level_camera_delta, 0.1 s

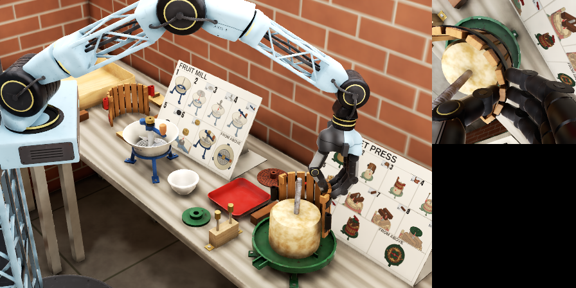R 310 975 1352, -10 99 -12, 99 11 4, 5, tips 0 -16 176, 30 9 178, 0 12 178, -30 6 176. Base. Camera 1218, 0 53 85, 100 0 0

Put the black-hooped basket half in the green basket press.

R499527500500500500495t500520490i500492497m500484493r500493497 B500500500
